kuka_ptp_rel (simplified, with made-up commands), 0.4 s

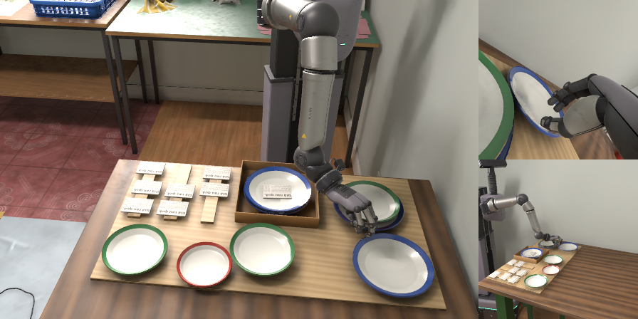R joints 108 -6 -6 90 -34 54 19, 610 -64 63, 43 25 -87, 76 43 50, 16, tips 12 25 105, 20 54 105, 5 54 105, -8 34 56. Torso joints 743. Base. Camera 1228 -450 796, -77 13 -62, 16 99 1

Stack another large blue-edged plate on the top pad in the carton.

PTP_REL {A1 -5.35, A2 0.20, A3 0.16, A4 -5.59, A5 0.69, A6 -0.65, A7 -0.61}
GRIP(16.0)
